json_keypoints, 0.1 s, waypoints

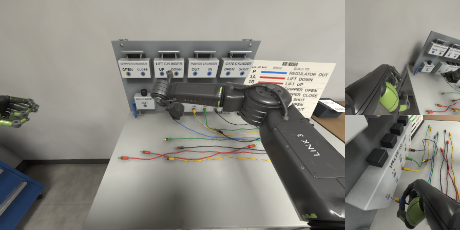R 600 0 945, 53 34 -78, 1 -92 -40, 0, tips 18 36 106, 19 57 109, 7 45 63, -10 42 56, -22 42 51. L 406 432 1088, 14 -78 -62, -98 -17 -1, 15, tips 17 -25 107, 17 -68 108, 6 -44 74, -10 -40 66, -21 -39 60. Base. Camera 107 2 1341, 76 -1 -65, -2 -100 0
{"right": {"points": [536.5, -40.7, 1037.6, 600.3, 9.4, 948.6, 600.4, -9.0, 940.6], "thumb": [17.8, 35.9, 106.2], "index": [18.5, 56.8, 108.7], "middle": [6.7, 44.8, 62.9], "ring": [-10.0, 42.5, 56.0], "little": [-21.9, 41.9, 51.0]}, "left": {"points": [389.4, 524.9, 1161.6, 388.8, 428.9, 1087.6, 423.7, 435.0, 1087.8], "thumb": [16.7, -25.5, 106.7], "index": [17.2, -68.2, 107.6], "middle": [6.2, -43.5, 74.4], "ring": [-9.7, -40.4, 66.4], "little": [-21.2, -39.2, 59.7]}, "base": [0.0, 0.0, 0.000]}

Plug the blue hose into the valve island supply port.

{"right": {"points": [548.0, -40.9, 1037.3, 611.8, 9.2, 948.2, 612.0, -9.2, 940.3], "thumb": [21.0, 58.6, 90.8], "index": [23.4, 34.7, 91.6], "middle": [6.8, 44.8, 63.1], "ring": [-9.5, 41.3, 57.1], "little": [-21.3, 41.1, 51.6]}, "left": {"points": [388.8, 525.5, 1160.6, 388.9, 428.7, 1087.4, 423.9, 435.0, 1087.8], "thumb": [16.7, -25.3, 106.8], "index": [16.6, -68.4, 107.9], "middle": [6.2, -43.6, 74.5], "little": [-21.0, -39.2, 59.8]}, "base": [0.4, 0.1, 0.001]}
